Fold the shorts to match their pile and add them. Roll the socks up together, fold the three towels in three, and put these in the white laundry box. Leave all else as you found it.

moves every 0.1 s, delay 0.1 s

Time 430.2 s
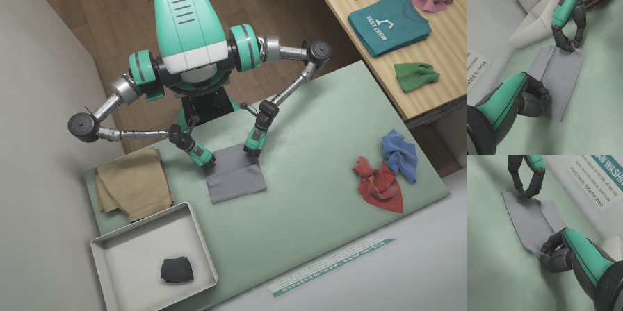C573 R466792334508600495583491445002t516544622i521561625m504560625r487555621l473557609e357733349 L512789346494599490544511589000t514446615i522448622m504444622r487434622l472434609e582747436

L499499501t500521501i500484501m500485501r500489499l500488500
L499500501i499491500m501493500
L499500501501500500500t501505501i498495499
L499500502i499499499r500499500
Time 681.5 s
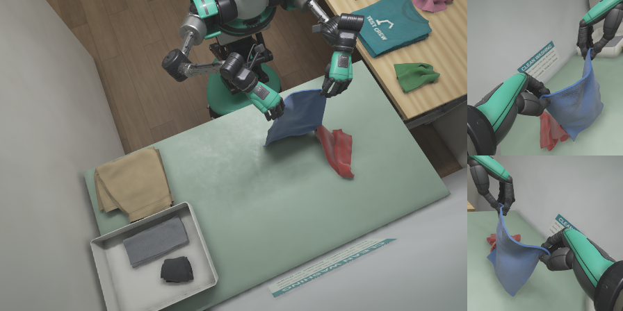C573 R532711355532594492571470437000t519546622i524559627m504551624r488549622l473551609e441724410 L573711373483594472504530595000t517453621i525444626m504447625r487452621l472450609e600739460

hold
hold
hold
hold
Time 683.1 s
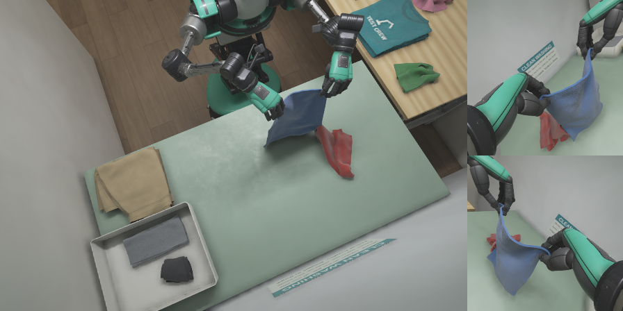C573 R532711355532594492571470437000t519546622i524559627m504551624r488549622l473551609e441724410 L573711373483594472504530595000t517453621i525444626m504447625r487452621l472450609e600739460

hold
hold
hold
hold
hold
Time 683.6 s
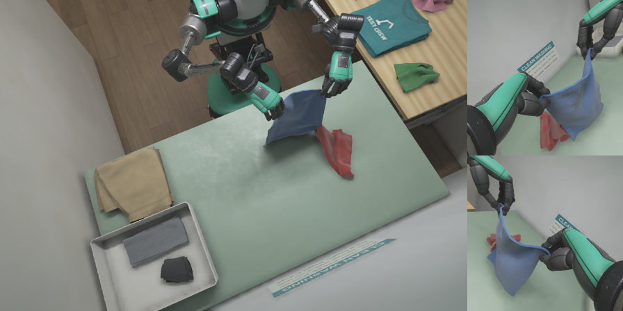C573 R532711355532594492571470437000t519546622i524559627m504551624r488549622l473551609e441724410 L573711373483594472504530595000t517453621i525444626m504447625r487452621l472450609e600739460

hold
hold
hold
hold
hold
hold
hold
hold
hold
hold
hold
hold
hold
hold
hold
hold
hold
hold
hold
hold
hold
Lt503476486
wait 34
R505495500499501501500 L506495501500499499500
R510490499499503501500 L513490501500497498500
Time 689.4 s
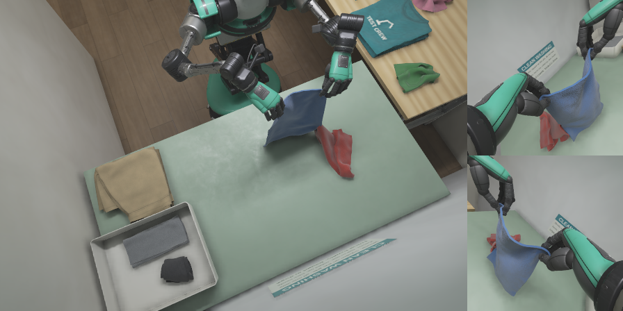C573 R532711355532594492571470437000t519546622i524559627m504551624r488549622l473551609e441724410 L573711373483594472504530595000t517453621i525444626m504447625r487452621l472450609e600739460

R513487500499504501500 L517487501500496498500
R513487500499504501500 L517487501500496498500
R512488499498504502500 L516488501500496498500
R512488499498504501500 L516488501500496498500
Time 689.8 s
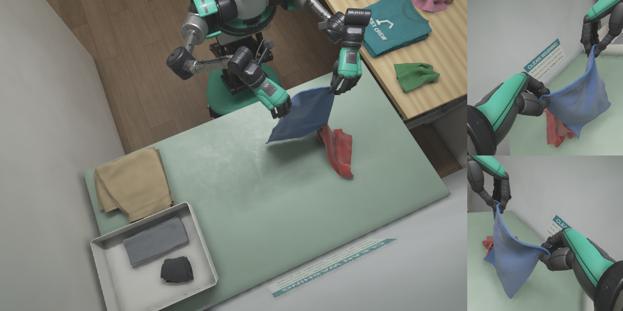C573 R537706355530595489569470434000t519546622i524559627m504551624r488549622l473551609e447720410 L580706373488595471500529596000t517453621i525444626m504447625r487452621l472450609e601734461

R512488499498504501500 L516488501500496498500
R512488499499504501500 L515488501499496498500
R508492500 L510492501
hold
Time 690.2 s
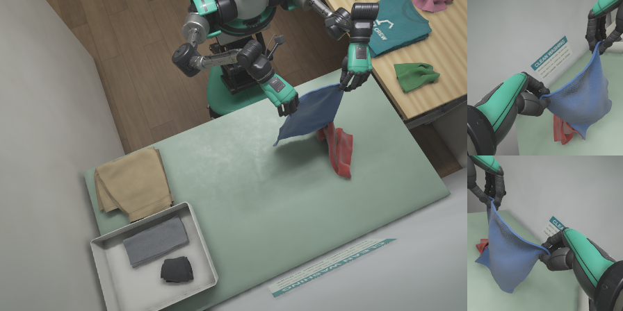C573 R542701354528595486565471430000t519546622i524559627m504551624r488549622l473551609e453716410 L587702373491595470495530595000t517453621i525444626m504447625r487452621l472450609e602730461

L500499500500500500500
hold
hold
hold
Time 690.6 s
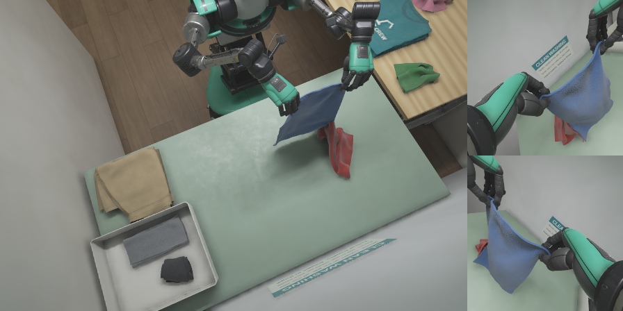C573 R542701354528595486565471430000t519546622i524559627m504551624r488549622l473551609e454715410 L587701373491595470495530595000t517453621i525444626m504447625r487452621l472450609e602729462

hold
hold
B503496500
B508488500
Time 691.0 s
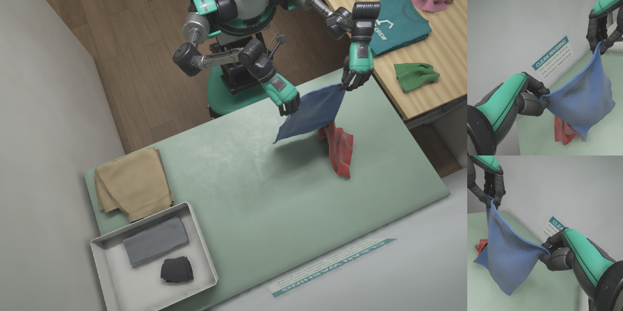C573 R542701354528595486565470430000t519546622i524559627m504551624r488549622l473551609e454715410 L587701373491595470495530595000t517453621i525444626m504447625r487452621l472450609e602729462

B514480500
B519473500
B523466501
L499500499 B527460501
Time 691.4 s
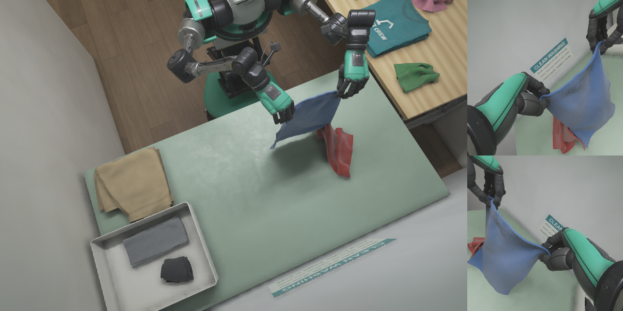C573 R536701345527595485565470430000t519546622i524559627m504551624r488549622l473551609e449715403 L581701364491595470495530595000t517453621i525444626m504447625r487452621l472450609e597729454

B531456501
B533452501
B535450501
B535449500
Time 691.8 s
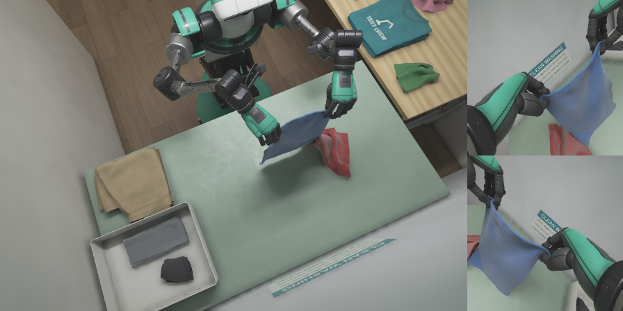C573 R525701327527595486566470430000t519546622i524559627m504551624r488549622l473551609e438715384 L570701346491595470495530595000t517453621i525444626m504447625r487452621l472450609e586729436

B535449500
R500499501 B533451501
B532455501
B528459501
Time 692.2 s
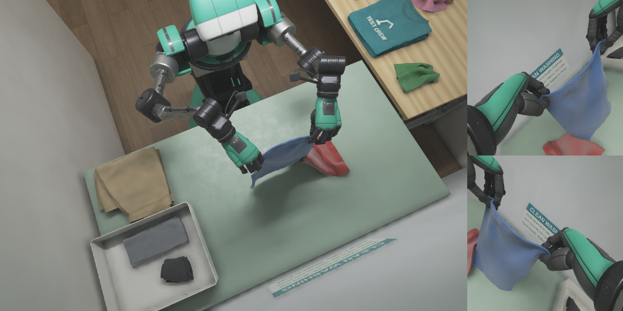C573 R513701308528595486566470431000t519546622i524559627m504551624r488549622l473551609e424715363 L557701327492595470495530595000t517453621i525444626m504447625r487452621l472450609e572729416

B524464501
B520471500
B515479500
B509487500
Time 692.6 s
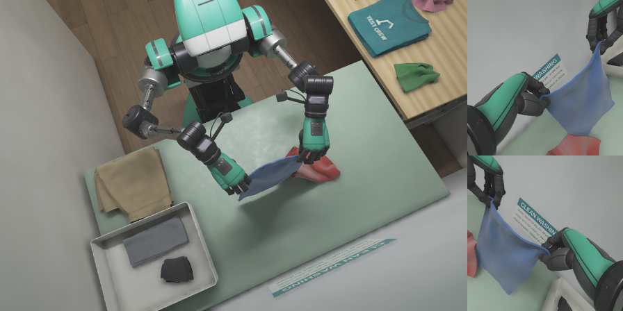C573 R503702292528595486566471431000t519546622i524559627m504551624r488549622l473551609e415715348 L548701311492595470495530595000t517453621i525444626m504447625r487452621l472450609e562729400

hold
hold
hold
hold
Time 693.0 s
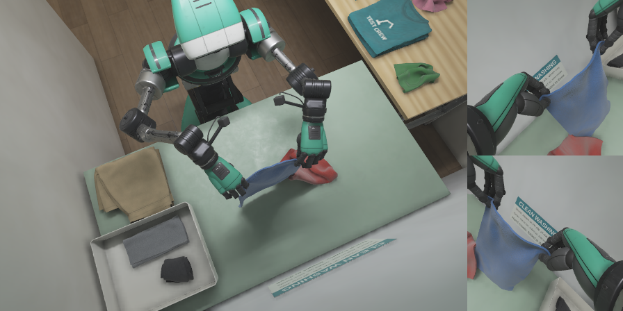C573 R501701290528595486566470431000t519546622i524559627m504551624r488549622l473551609e413715344 L546701309492595470495530595000t517453621i525444626m504447625r487452621l472450609e560729397

hold
hold
R500499501
hold
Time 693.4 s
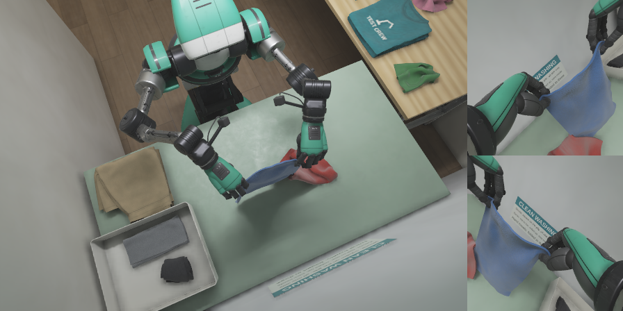C573 R501701289528595486566471431000t519546622i524559627m504551624r488549622l473551609e413715344 L546701308492595470495530595000t517453621i525444626m504447625r487452621l472450609e560729397

hold
hold
hold
hold
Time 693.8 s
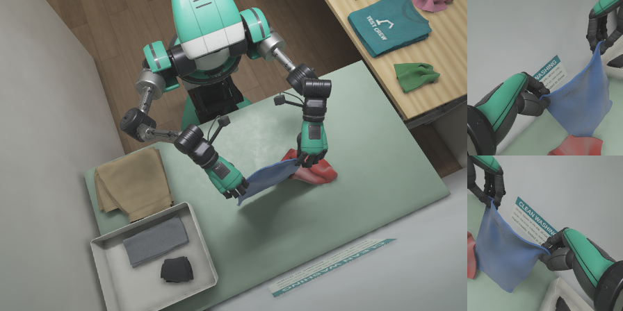C573 R501701289528595486566470431000t519546622i524559627m504551624r488549622l473551609e413715344 L546701309492595470495530595000t517453621i525444626m504447625r487452621l472450609e560729397

hold
hold
hold
hold
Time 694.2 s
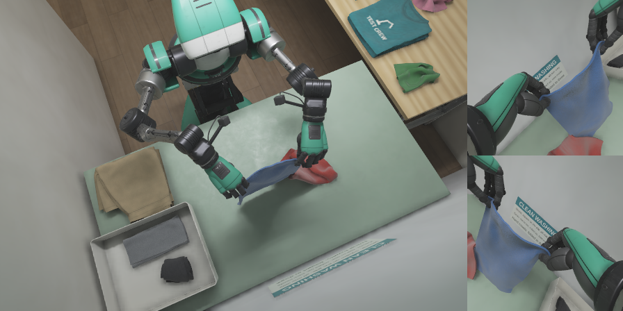C573 R501701290528595486566470431000t519546622i524559627m504551624r488549622l473551609e413715345 L546701309492595470495530595000t517453621i525444626m504447625r487452621l472450609e560729397

hold
hold
hold
hold
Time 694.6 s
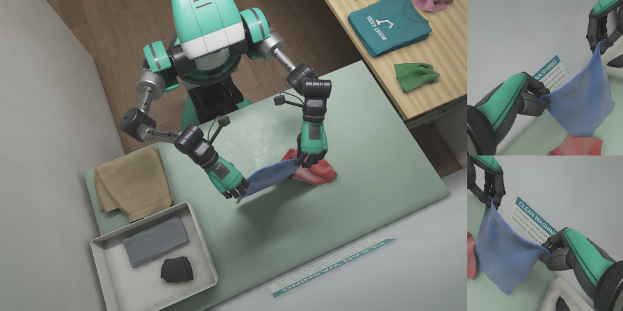C573 R501701290528595486566470431000t519546622i524559627m504551624r488549622l473551609e413715344 L546701309492595470495530595000t517453621i525444626m504447625r487452621l472450609e560729397

hold
hold
hold
hold
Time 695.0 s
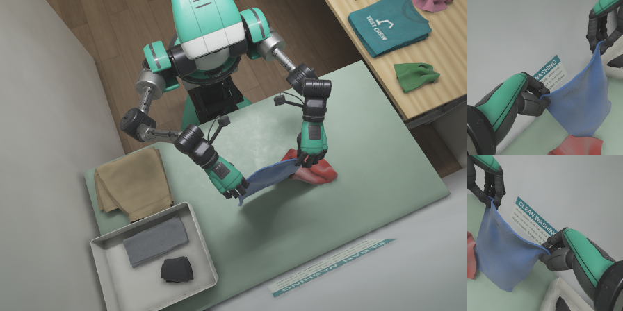C573 R501701289528595486566470431000t519546622i524559627m504551624r488549622l473551609e413715344 L546701309492595470495530595000t517453621i525444626m504447625r487452621l472450609e560729397

hold
hold
hold
hold
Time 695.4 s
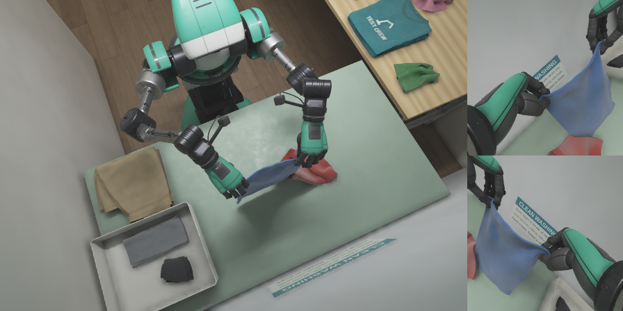C573 R501701289528595486566470431000t519546622i524559627m504551624r488549622l473551609e413715344 L546701309492595470495530595000t517453621i525444626m504447625r487452621l472450609e560729397

hold
hold
hold
hold
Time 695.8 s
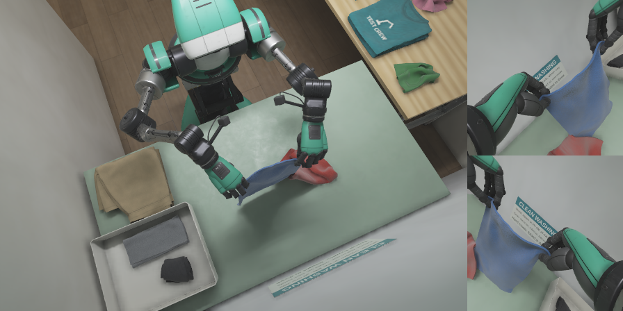C573 R501701289528595486566470431000t519546622i524559627m504551624r488549622l473551609e413715344 L546701309492595470495530595000t517453621i525444626m504447625r487452621l472450609e560729397

hold
hold
hold
hold
hold
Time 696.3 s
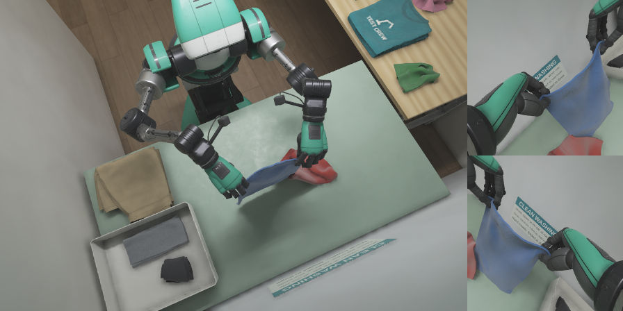C573 R501701289528595486566470431000t519546622i524559627m504551624r488549622l473551609e413715344 L546701309492595470495530595000t517453621i525444626m504447625r487452621l472450609e560729397

hold
B500493500
B501479501
B502463501
B502452501
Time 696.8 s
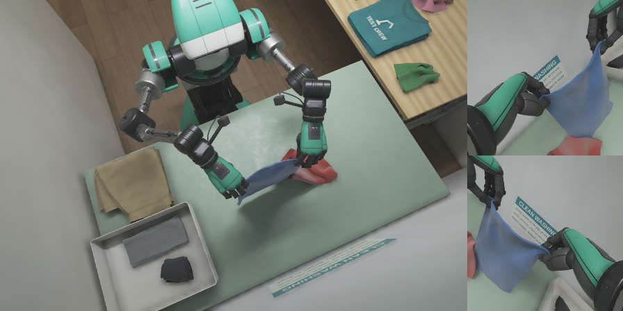C573 R500701289527595485566471431000t519546622i524559627m504551624r488549622l473551609e410715343 L545701308491595470494530595000t517453621i525444626m504447625r487452621l472450609e557729396

B502448501
B502450502
B502459501
B501474501
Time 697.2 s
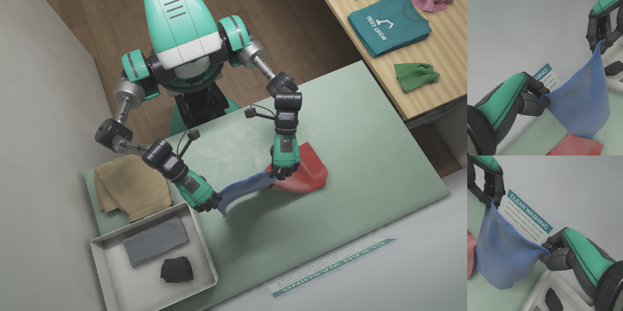C573 R480701279528595486566470431000t519546622i524559627m504551624r488549622l473551609e392715334 L524701298492595470495530595000t517453621i525444626m504447625r487452621l472450609e539729387

hold
hold
hold
hold
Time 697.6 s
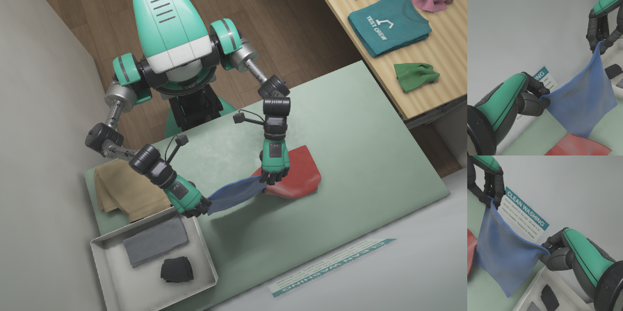C573 R475701277528595486566470431000t519546622i524559627m504551624r488549622l473551609e386715331 L520701296492595470494530595000t517453621i525444626m504447625r487452621l472450609e533729385

hold
hold
hold
hold
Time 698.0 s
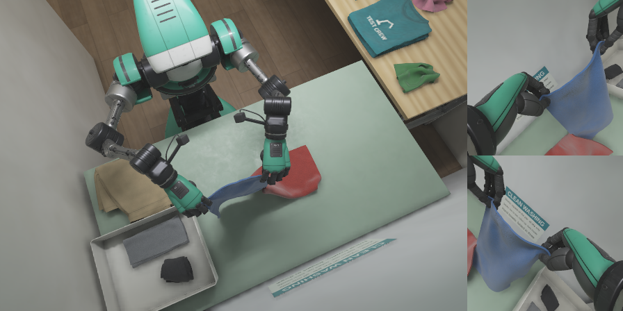C573 R475701277528595486566470431000t519546622i524559627m504551624r488549622l473551609e386715331 L519701296492595470494530595000t517453621i525444626m504447625r487452621l472450609e533729385

hold
hold
hold
R503500492497501499500 L503500492497499498500
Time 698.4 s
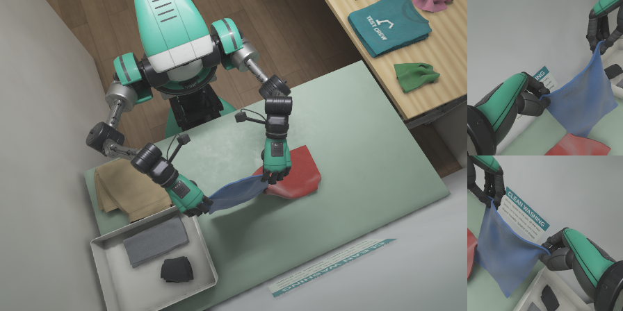C573 R475701277528595486566470431000t519546622i524559627m504551624r488549622l473551609e386715331 L520701296492595470494530595000t517453621i525444626m504447625r487452621l472450609e533729385

R507500485493502499500 L507501484495499496500
R509502481492502499500 L509502480494499495500
R508503481492502499500 L508502481493499495500
R507503483492502498500 L507503483493498496500
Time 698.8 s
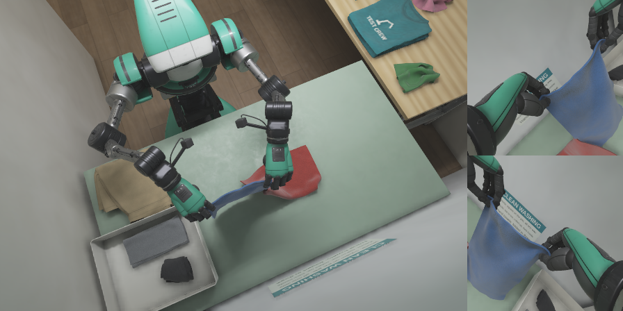C573 R477701272528593479564465432000t519546622i524559627m504551624r488549622l473551609e388716331 L522702291496594465495535594000t517453621i525444626m504447625r487452621l472450609e533730384

R507503485491502498500 L506503484493499496500
R506504486493502498500 L506504485494499497500
R506505486496501497500 L505506485495499499500
R505507486497500497500r500499500 L505508486496500500500
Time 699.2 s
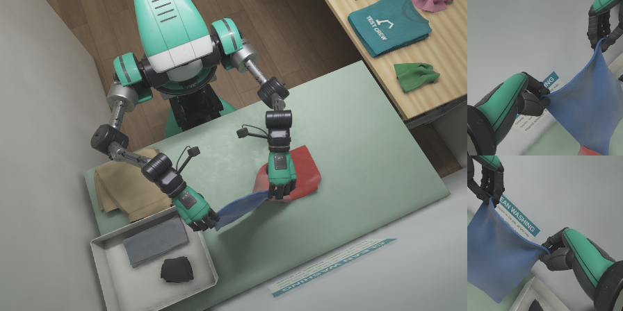C573 R480703265530590469562457434000t519546622i524559627m504551624r488549622l473551609e389718330 L525703284502590457495543590000t517453621i525444626m504447625r487452621l472450609e532732384

R504508487497500497500 L504508487496500499500
R503509488497500497500 L504509489495500499500
R503510489497500498500 L503510490496500500500
L503507494
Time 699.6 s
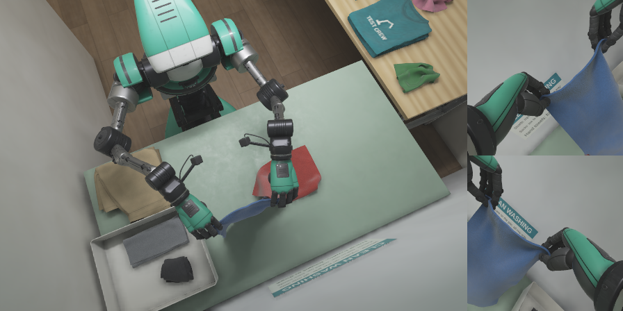C573 R483706259533587465560451436000t519546622i524559627m504551624r488549622l473551609e390721330 L527707278503587451496549587000t517453621i525444626m504447625r487452621l472450609e532735383

R501502498499500499500 L501502498499500500500
hold
hold
hold
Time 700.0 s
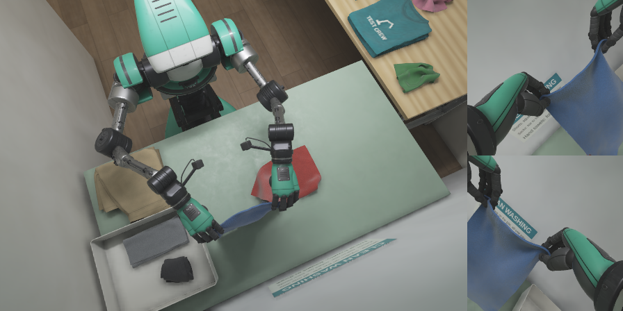C573 R483708257534586463559449437000t519546622i524559627m504551624r488548622l473551609e390722329 L528708276502586450496550586000t517453621i525444626m504447625r487452621l472450609e532736383

hold
R499500500
hold
R499500501
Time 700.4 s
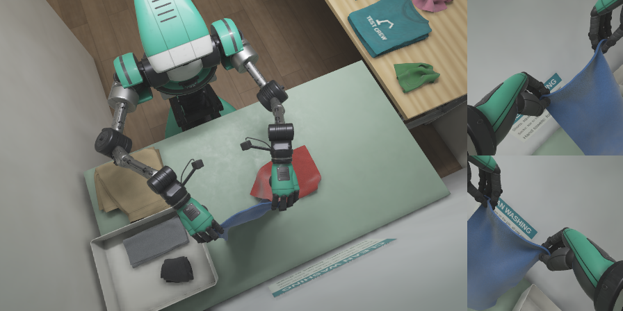C573 R483708257535586463559449437000t519546622i524559627m504551624r488548622l473551609e390722329 L528708276502586450495550586000t517453621i525444626m504447625r487452621l472450609e532736383

hold
hold
hold
hold
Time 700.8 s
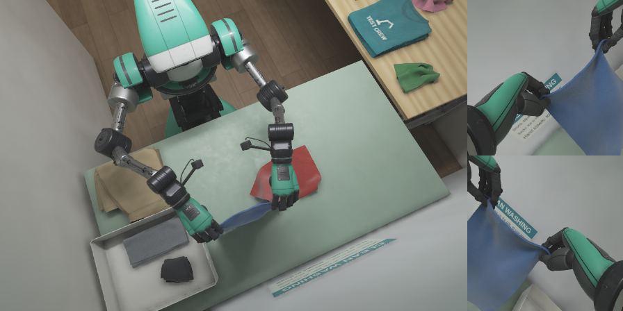C573 R483708257535586463559449437000t519546622i524559627m504551624r488548622l473551609e390723329 L528708276503586450495550586000t517453621i525444626m504447625r487452621l472450609e532736383

hold
hold
hold
hold
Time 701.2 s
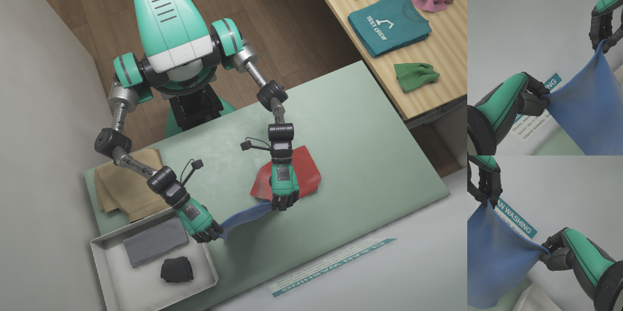C573 R483708257535586463559449437000t519546622i524559627m504551624r488548622l473551609e390723329 L528708276503586450495550586000t517453621i525444626m504447625r487452621l472450609e532736383

hold
hold
hold
hold
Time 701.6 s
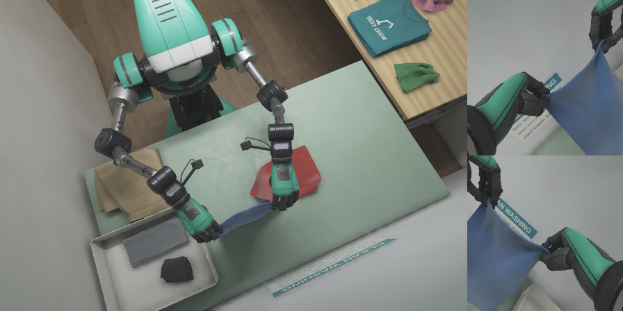C573 R483708257535586463559449437000t519546622i524559627m504551624r488548622l473551609e390723329 L528708276503586450495550586000t517453621i525444626m504447625r487452621l472450609e532736383

hold
hold
hold
hold
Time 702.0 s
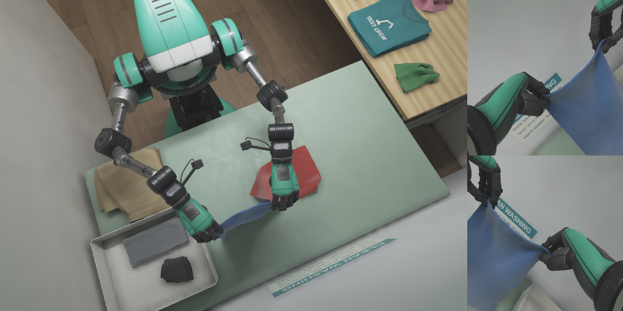C573 R483708257535586463559449437000t519546622i524559627m504551624r488548622l473551609e390723329 L528708276503586450495550586000t517453621i525444626m504447625r487452621l472450609e532736383

hold
hold
hold
hold
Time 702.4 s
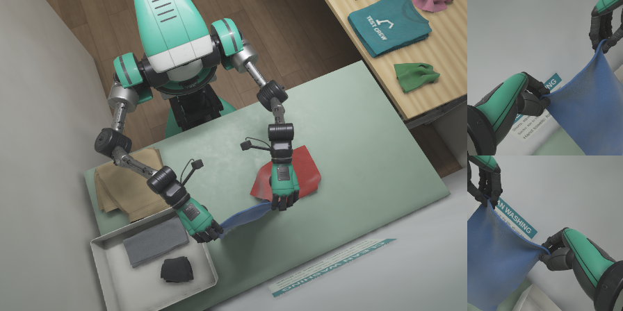C573 R483708257535586463559449437000t519546622i524559627m504551624r488548622l473551609e390723329 L528708276503586450495550586000t517453621i525444626m504447625r487452621l472450609e532736383

hold
hold
hold
hold
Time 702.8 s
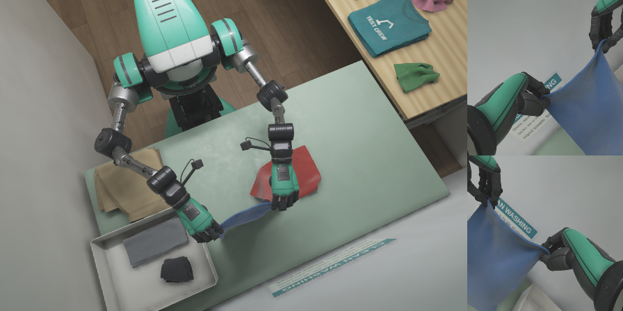C573 R483708257535586463559449437000t519546622i524559627m504551624r488548622l473551609e390723329 L528708276503586450495550586000t517453621i525444626m504447625r487452621l472450609e532736383

hold
hold
hold
R499504503501500501500 L498504503501500500500
R498508505 L497508505502500500500
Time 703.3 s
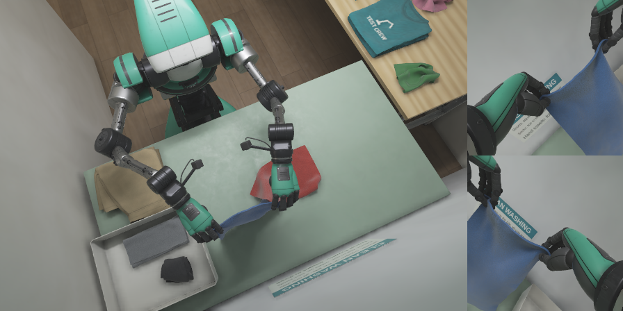C573 R483708257535586463559449437000t519546622i524559627m504551624r488548622l473551609e390723329 L528708276503586450495550586000t517453621i525444626m504447625r487452621l472450609e532736383

R497511506502500502500e492501500 L497511506502500500500
R496511507 L497511507502500500500
R496512509502500502500 L496512508502500500500
R496513509502500502500 L496511509502500500500
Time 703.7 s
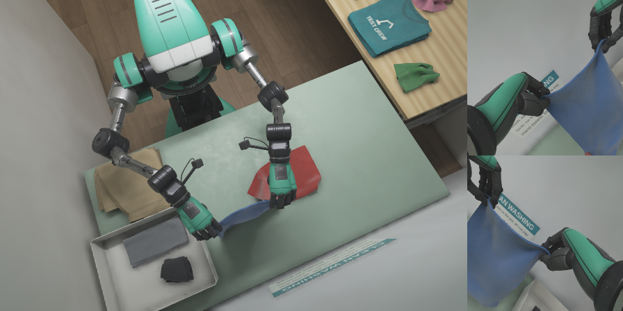C573 R482712259533588465560452436000t519546622i524559627m504551624r488548622l473551609e387723329 L527713278502588452495548588000t517453621i525444626m504447625r487452621l472450609e533740384

R495513510503500502500 L495513510503500500500
R495513511503500502500 L495513511504500500500
R494513512503500502500 L494513512504500500500
R494514514503500503500 L493513514504500500500
